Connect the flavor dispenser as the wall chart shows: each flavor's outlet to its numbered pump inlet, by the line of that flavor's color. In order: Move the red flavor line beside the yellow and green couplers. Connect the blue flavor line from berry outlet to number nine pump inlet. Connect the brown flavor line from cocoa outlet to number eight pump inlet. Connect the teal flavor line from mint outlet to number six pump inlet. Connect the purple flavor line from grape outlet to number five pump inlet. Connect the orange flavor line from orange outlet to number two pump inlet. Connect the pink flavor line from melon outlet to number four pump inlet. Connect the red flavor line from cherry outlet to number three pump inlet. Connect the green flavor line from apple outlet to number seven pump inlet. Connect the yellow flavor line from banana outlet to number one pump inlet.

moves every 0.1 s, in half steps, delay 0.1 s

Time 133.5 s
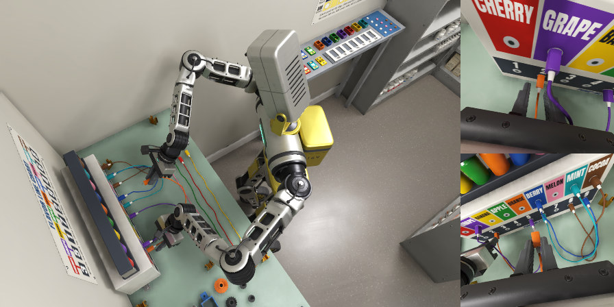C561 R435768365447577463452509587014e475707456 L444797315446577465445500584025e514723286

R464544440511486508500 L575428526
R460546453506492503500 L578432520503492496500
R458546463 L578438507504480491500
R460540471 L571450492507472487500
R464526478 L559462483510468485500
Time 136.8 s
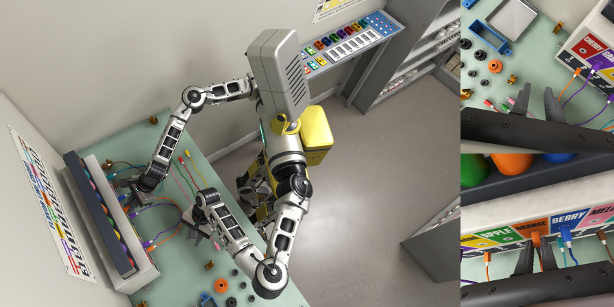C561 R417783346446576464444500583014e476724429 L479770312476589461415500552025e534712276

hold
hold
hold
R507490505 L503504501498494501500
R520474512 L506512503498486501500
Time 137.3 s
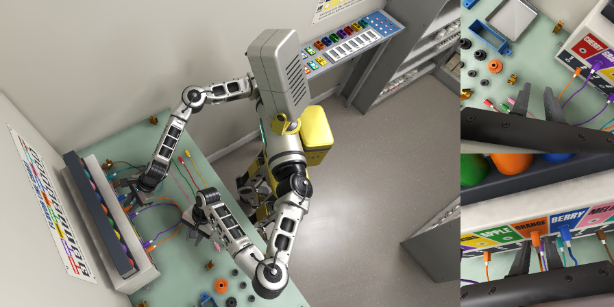C561 R417783346446576464444500583025e476724430 L479770312476589461415500553025e534712276

R535460524500502500500 L513520507496478502500e475494513
R553454540500504500500 L517526507495472503500
R555464553501512497500 L520530508492468502500
R540486558502526495500 L519532510494466501500
R522506559503534494500e503474519 L519532510494464501500
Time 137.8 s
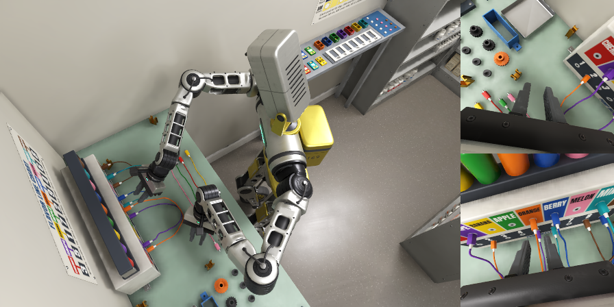C561 R427773355445576466448500585025e474713441 L483776314484587453406500533025e527712279

R511516555503538494500 L520532508494466501500
R507518553503538494500 L520532508494466501500
R506520551502538495500 L521532509494466501500
R506520551502538495500 L519532510494466501500
R506520551501536493500 L519532510493466499500
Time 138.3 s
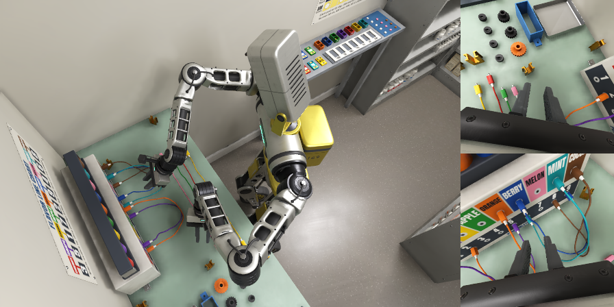C561 R431777369441580487479500598025e475709444 L488785316500584445400500501025e517715285

R508520550501536493500 L521532509495466498500
R506520551501536493500 L520532508495466498500e476516519
R506518551501536493500 L520532508495464498500
R506520551499538494500 L519532510495464498500
R505520549499538494500 L519532510495466498500
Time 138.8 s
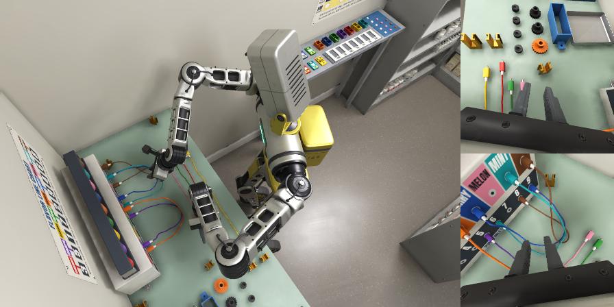C561 R433782383445583507513500599025e474711446 L493793319519580443405500469025e510720290

R507518548499536494500 L519530510494468497500
R506518551499536494500 L518528509495470496500
R506520551499538494500 L514522506496476497500
R505520549497538495500 L509514504497486499500
R507520548497536495500
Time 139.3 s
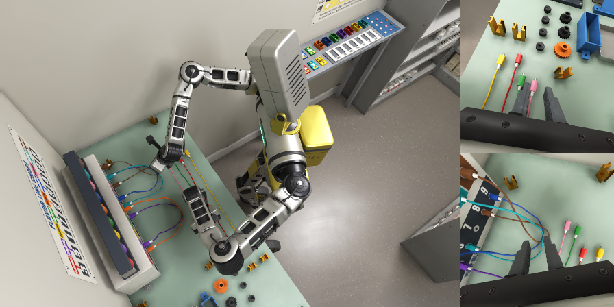C561 R434787395454586522543500590025e473713449 L498801321536577447417501445025e507727292

R506520551497536495500
R507524548495536496500
R509532547495536496500
R509542543495536496500
R508546537496534497500
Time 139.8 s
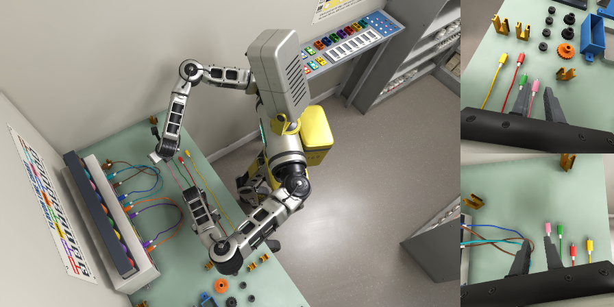C561 R436794410469589533573500568025e472717456 L498802321538576448419500441025e507727293

R508540528497526499500
R505528518499516498500
hold
hold
hold
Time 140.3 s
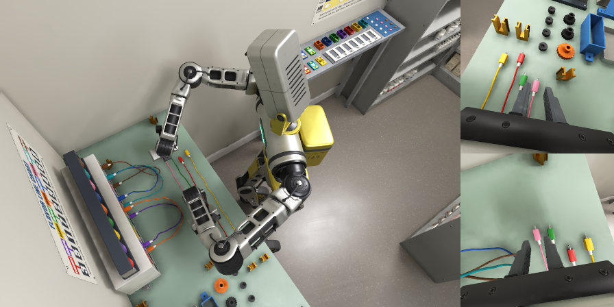C561 R438802416478590537586500552025e472723458 L498802321538576448419500441025e507727293

hold
R496520502498494501500 L505520493501504502500
R492540506498488501500 L509540486501508502500
R492550511500488500500 L510548485502510499500
R493546508500490500500 L508546489500508500500
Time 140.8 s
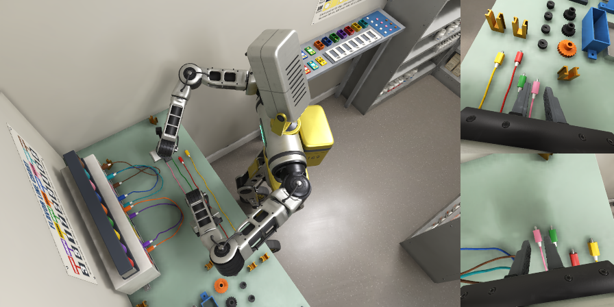C561 R437808417476591535583500556025e472725458 L500807319536577447417500444025e507729292

R496540505 L507542492
R497532504 L504534495
R498518501 L501518497
L499506498
R500500500
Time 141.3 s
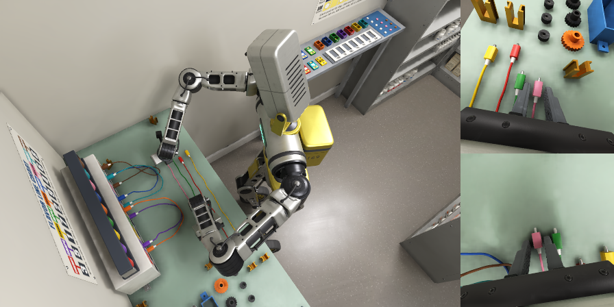C561 R436816418475591534581500559025e472730458 L501816318534576446415500447025e507734293

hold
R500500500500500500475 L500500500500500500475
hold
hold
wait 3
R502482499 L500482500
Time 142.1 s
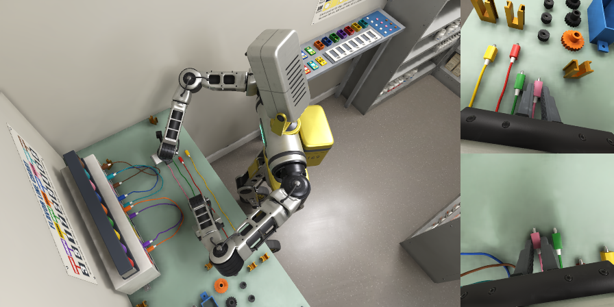C561 R436816418475591534581500559014e472730458 L501816318534577446415500447014e507734293

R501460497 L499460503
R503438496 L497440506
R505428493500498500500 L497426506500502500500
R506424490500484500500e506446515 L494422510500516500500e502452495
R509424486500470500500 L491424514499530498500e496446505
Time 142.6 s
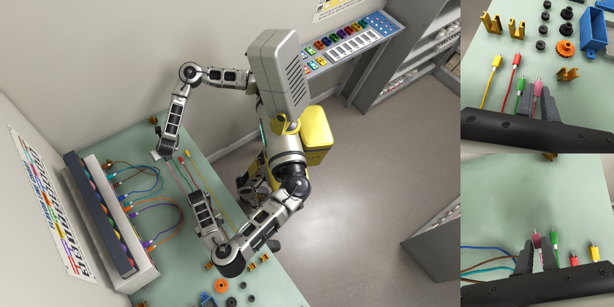C561 R437804417474591534580501560015e472723460 L500804319533577446415500447014e509728291

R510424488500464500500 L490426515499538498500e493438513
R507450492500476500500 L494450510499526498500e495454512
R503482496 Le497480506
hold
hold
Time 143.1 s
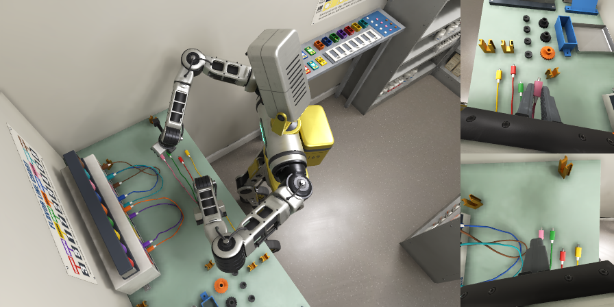C561 R438789415467591527565501576000e474713464 L499789321521577439405500468014e508716293

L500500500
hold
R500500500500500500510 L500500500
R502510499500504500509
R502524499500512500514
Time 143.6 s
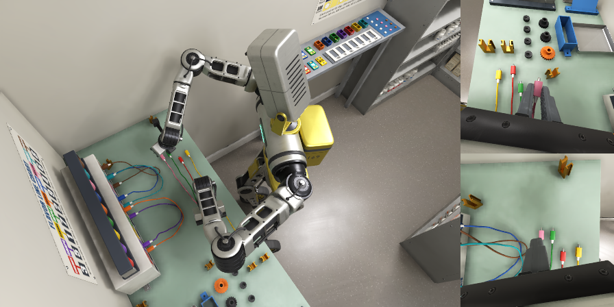C561 R438790415468591527566501576005e474713464 L498789321521577439405500468014e508716293

R504540498500520500500
R504550498502524499515
R505546497502524499500
R504536498500518500500
R502522499500510500500
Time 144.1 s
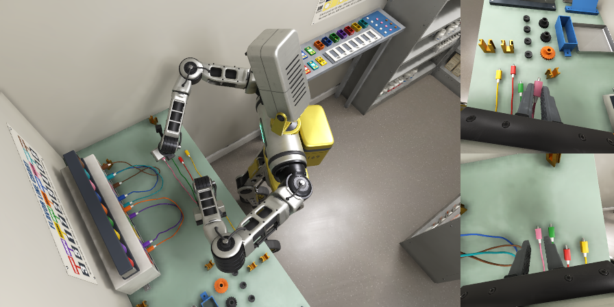C561 R439800414473591533578500563025e472720459 L499789321521577439405500467014e508716293

hold
hold
R496518505498500501500
R489538510
R489550513
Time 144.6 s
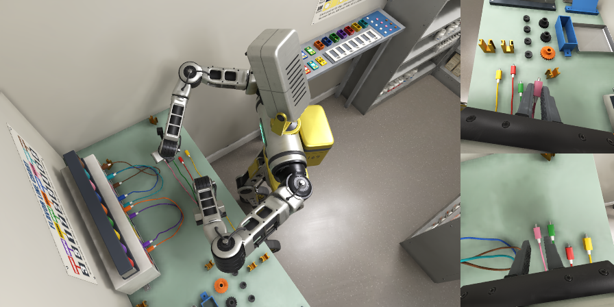C561 R439804414475591534580500559025e472722458 L499789321521577439405500467014e508716293

R491546509
R495540507
R496532505
R499518503
hold
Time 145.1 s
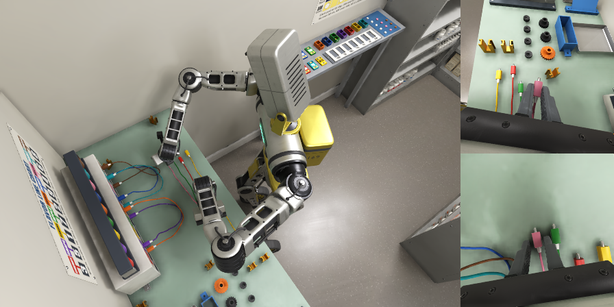C561 R437815417475591534581500559025e472729457 L499789321521577439405500467014e508716293

R500500500
hold
R500500500500500500475
R500500500
hold
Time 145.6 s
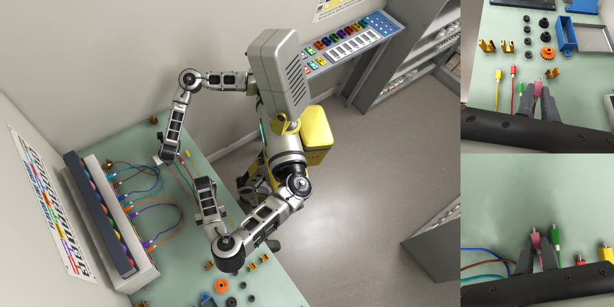C561 R437816417475591534580500559014e472730457 L499789321521577439405500467014e508716293

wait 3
R501478497 L486496507500510500500
R503454494 L471492513500520500500
R506434490500494500500 L458486520500530500500
R510426488500484500500 L449484524500536500500
R510424484500474500500 L446484526500538500500
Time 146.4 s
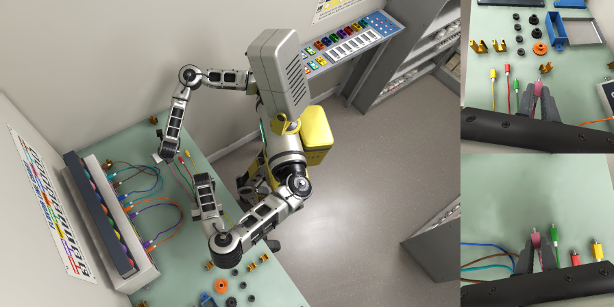C561 R438808415474591533579501561014e472725458 L493787324513577437402501480014e505715296

R510424481499468498500 L446484526501538502500
R512428480500464500500 L446484526501538502500
R511432478500464500500 L446484526500538500500
R504440478500464500500 L448484525500538500500
R499446476498464501500 L446484526500538500500
